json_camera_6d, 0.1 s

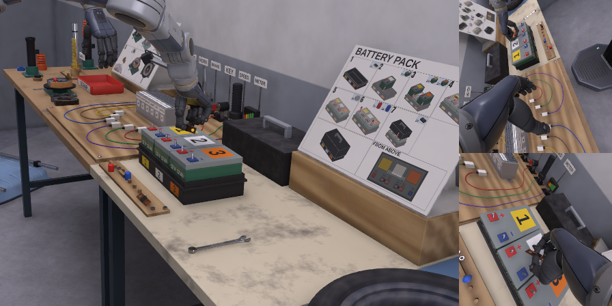R -113 -53 1380, -18 96 21, 49 -9 86, 0, tips 18 41 106, 19 56 108, 6 45 64, -10 41 58, -22 41 52. L -409 -289 1642, -24 84 48, -68 -50 54, 85, tips 15 3 124, 21 -97 125, 4 -97 125, -12 -98 122, -27 -94 107. Base. Camera 534, 6 -94 -32
{"right": {"position": [-0.113, -0.053, 1.380], "rotation": [-0.850, -0.258, 0.459, 0.495, -0.093, 0.864], "gripper": 0.000, "thumb": [0.018, 0.041, 0.106], "index": [0.019, 0.056, 0.108], "middle": [0.006, 0.045, 0.064], "ring": [-0.010, 0.041, 0.058], "little": [-0.022, 0.041, 0.052]}, "left": {"position": [-0.409, -0.289, 1.642], "rotation": [-0.695, 0.197, -0.691, -0.678, -0.500, 0.539], "gripper": 0.085, "thumb": [0.015, 0.003, 0.124], "index": [0.021, -0.097, 0.125], "middle": [0.004, -0.097, 0.125], "ring": [-0.012, -0.098, 0.122], "little": [-0.027, -0.094, 0.107]}, "base": [0.000, 0.000, 0.000]}

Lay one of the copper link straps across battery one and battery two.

{"right": {"position": [-0.098, -0.056, 1.391], "rotation": [-0.655, -0.308, 0.690, 0.717, 0.035, 0.696], "gripper": 0.000, "thumb": [0.018, 0.044, 0.104], "index": [0.019, 0.054, 0.106], "middle": [0.006, 0.044, 0.065], "ring": [-0.010, 0.041, 0.058], "little": [-0.021, 0.041, 0.052]}, "left": {"position": [-0.409, -0.288, 1.642], "rotation": [-0.695, 0.197, -0.691, -0.678, -0.501, 0.538], "gripper": 0.085, "thumb": [0.015, 0.003, 0.124], "index": [0.021, -0.097, 0.125], "middle": [0.004, -0.097, 0.125], "ring": [-0.012, -0.098, 0.122], "little": [-0.028, -0.097, 0.106]}, "base": [0.000, 0.000, 0.000]}
